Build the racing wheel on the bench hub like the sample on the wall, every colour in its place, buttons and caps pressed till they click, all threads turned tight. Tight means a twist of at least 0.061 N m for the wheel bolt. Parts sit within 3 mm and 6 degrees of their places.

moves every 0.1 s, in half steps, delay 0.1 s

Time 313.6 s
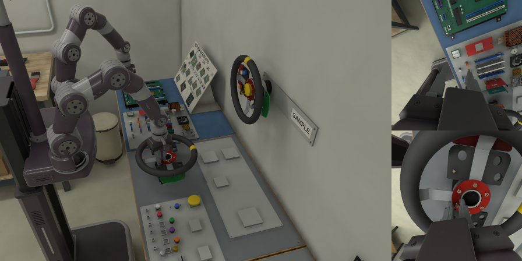C538 R467751517499600499577501564015e434636500 L416728634500600500597500474046e386619596

R496498498500376500500
R499498497500376500500
R499500497500386500500
R499500497500426500500
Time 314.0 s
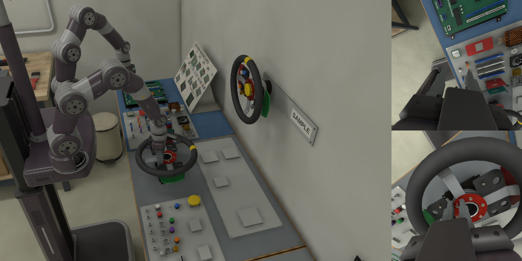C538 R467751517500600499489501599015e434636500 L416728634500600500597500474046e386619596

hold
hold
hold
R498498499502550501485
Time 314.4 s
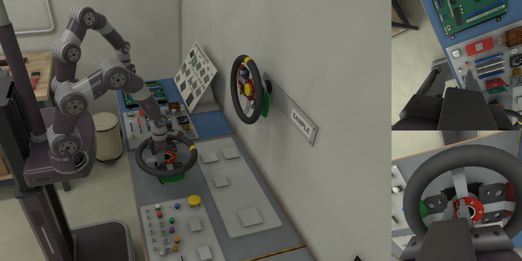C538 R467751517500600499477501597015e434636500 L416728634500600500597500474046e386619596

R498498499502598501500
R499498497500622500500
R499498497498624499500
R499498497500624500500
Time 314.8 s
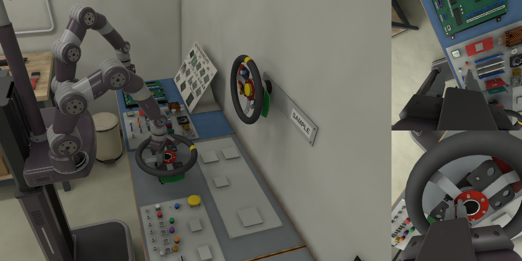C538 R467751517500600500552501585007e434636500 L416728634500600500597500474046e386619596

R499498497500624500500
R497498497500624500500
R497498497499622502500
R497498497499622502500
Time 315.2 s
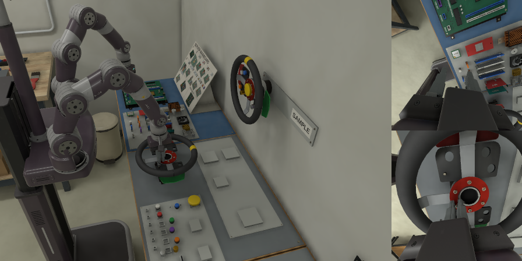C538 R467751518500600500599500513007e434636500 L416728634500600500597500474046e386619596

R497498497499624502500
R497498497500624500500
R497498497500624500500
R497498497500624500500
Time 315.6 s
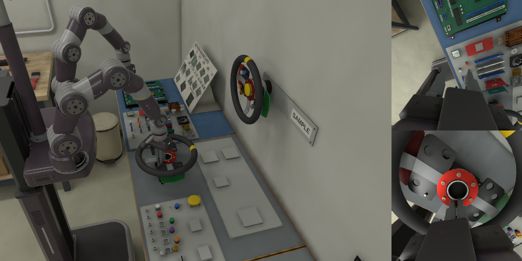C538 R467751517500600500579500439007e434636500 L416728634500600500597500474046e386619596

R497498497501624503500
R497498497502624501500
R497498497500624500500
R497498497499622502500
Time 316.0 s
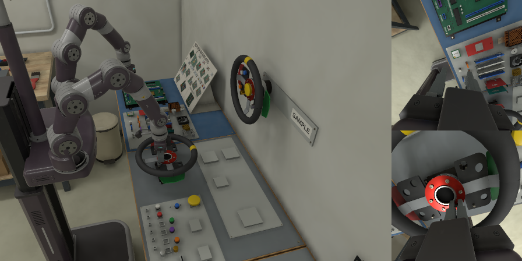C538 R467751517500600500502500400007e434636500 L416728634500600500597500474046e386619596

R497498497499622502500
R497498497500624500500
R497498497500624500500
R497498497500624500500
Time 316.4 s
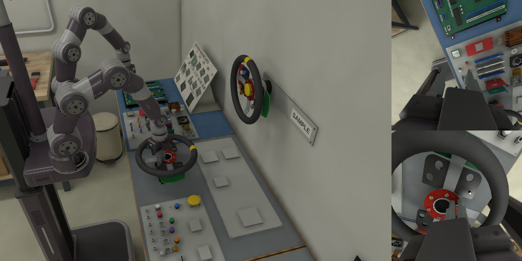C538 R467751517500600499417499445007e434636500 L416728634500600500597500474046e386619596

R497498497500624500500
R497498497500624500500
R497498497500624500500
R497498497500624500500
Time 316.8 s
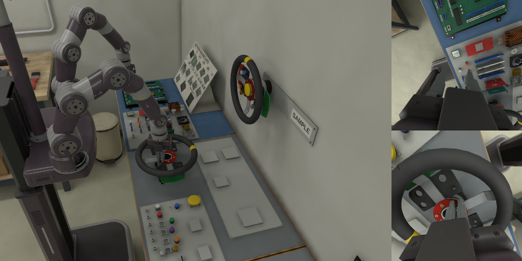C538 R467751517500600500402500520007e434636500 L416728634500600500597500474046e386619596

R497498497500614500500
R497498497500574500500
hold
hold
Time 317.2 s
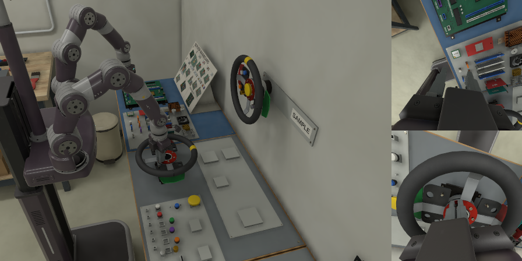C538 R467751517500600500435500576007e434636500 L416728634500600500597500474046e386619596

hold
R497498497500450500510
R497498497500400500508
R499498497500376500500
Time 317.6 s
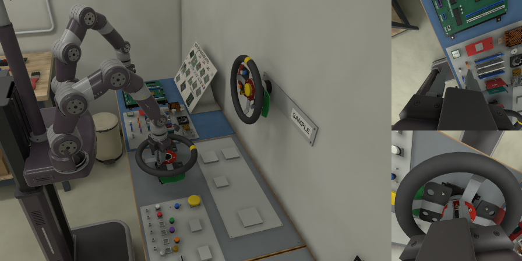C538 R467751517500600500420500559017e434636500 L416728634500600500597500474046e386619596

R500498500500376500500
R500500500500376500500
R498500499500376500500
R499498497500376500500
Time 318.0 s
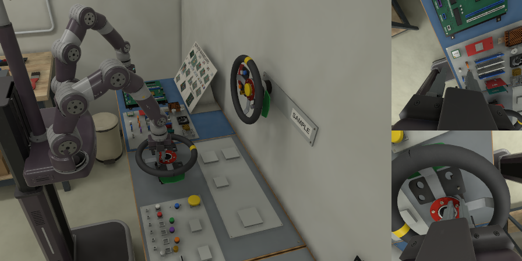C538 R467751517500600499407500464015e434636500 L416728634500600500597500474046e386619596

R497498497500376500500
R499498497500376500500
R498500499500376500500
R498500499502376501500
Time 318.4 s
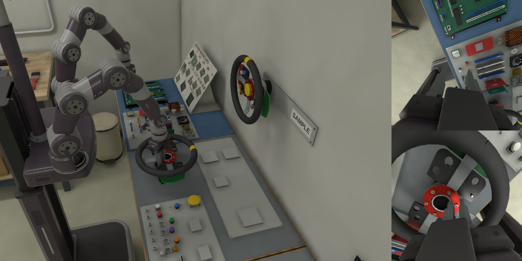C538 R467751517500600499471499404015e434636500 L416728634500600500597500474046e386619596

R499498497500376500500
R499498497500376500500
R498498499500376500500
R499500497500376500500
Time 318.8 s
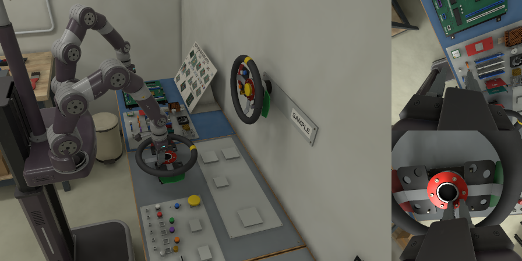C538 R467751517499600500556500417015e434636500 L416728634500600500597500474046e386619596

R499500497501376498500
R499498497501376498500
R498498499500376500500
R498498499500376500500
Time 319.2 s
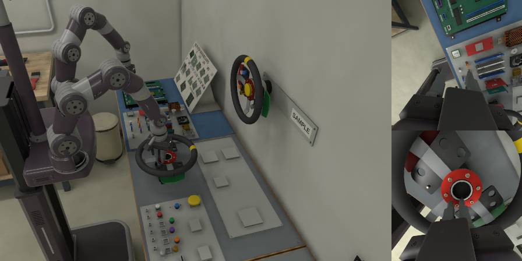C538 R467751517500600500600500492015e434636500 L416728634500600500597500474046e386619596

R499500497500376500500
R499500497500376500500
R499498497501376498500
R498498499501376498500
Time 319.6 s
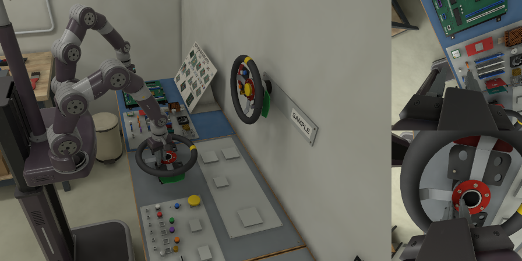C538 R467751517500600500568501573015e434636500 L416728634500600500597500474046e386619596

R498498499500376500500
R498500499500376500500
R499500497500384500500
R497498497500426500500
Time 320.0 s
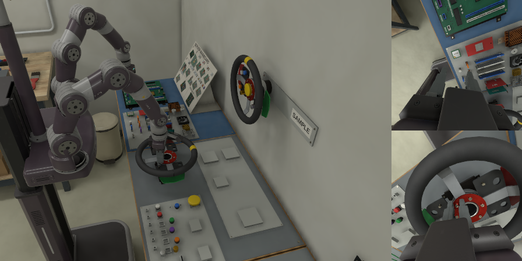C538 R467751517500600499497501600015e434636500 L416728634500600500597500474046e386619596

hold
R498498499503496499500
hold
hold
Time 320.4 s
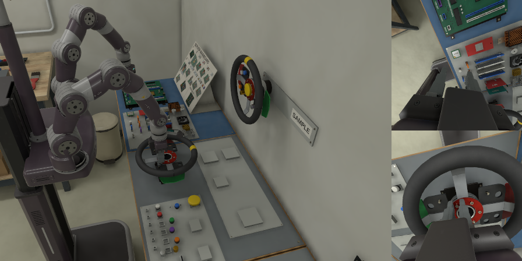C538 R467751517500600500475500597015e434636500 L416728634500600500597500474046e386619596

R499500497500550500485
R499500497500600500500
R499498497499622502500
R499498497499624502500
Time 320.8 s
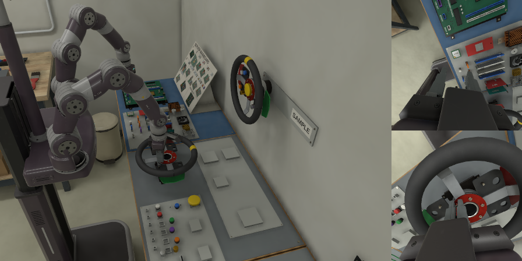C538 R467751517500600500530500595007e434636500 L416728634500600500597500474046e386619596

R499498497500624500500
R500498496500624500500
R498498495500624500500
R498498495499624502500
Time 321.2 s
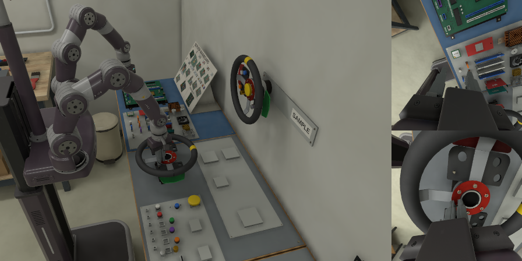C538 R467751518500600500589500546007e434636500 L416728634500600500597500474046e386619596

R498498495499624502500
R498498495499624502500
R498498495499624502500
R495498496499624502500
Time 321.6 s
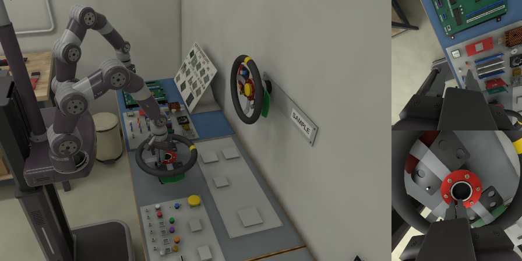C538 R467751518500600500586500449007e434636500 L416728634500600500597500474046e386619596

R495498496499624502500
R495498496499624502500
R495498496499624502500
R495498496499624502500
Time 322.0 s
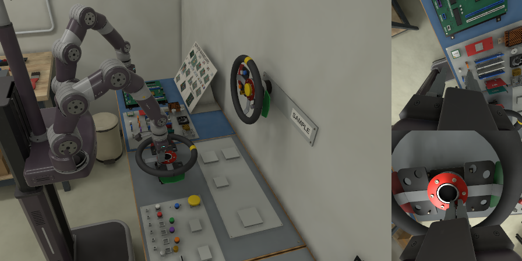C538 R467751517500600500514500401007e434636500 L416728634500600500597500474046e386619596

R495498496500624500500
R494498498500624500500
R494498498499624502500
R494498498501624503500
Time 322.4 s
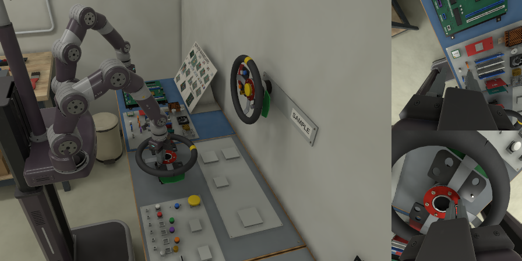C538 R467751517500600499431499428007e434636500 L416728634500600500597500474046e386619596

R496498498502624501500
R496498498500624500500
R496498498500622500500
R496498498500622500500
